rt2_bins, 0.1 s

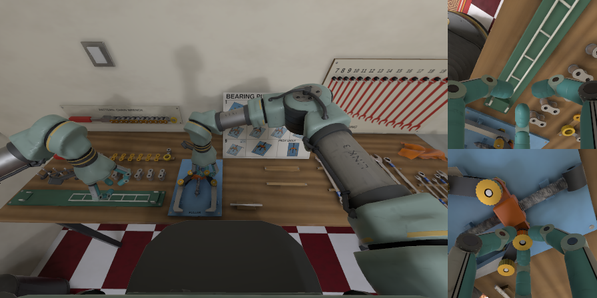R 476 74 51, 0 0 -100, 51 -86 0, 19, tips 0 -17 147, 15 8 147, -16 11 147. L 379 378 101, 0 0 -100, 49 87 0, 24, tips 0 20 133, 17 -10 133, -17 -10 133. Base. Head 0 46. Camera 121 3 566, 69 0 -73, 0 -100 0

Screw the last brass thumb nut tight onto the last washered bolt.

0 128 128 128 128 128 85 247 128 128 128 128 128 128 128 128 128 128 128 128 128 128 128 212 128 128 128 128 128 128 128 128 128 128 128 128 128 128
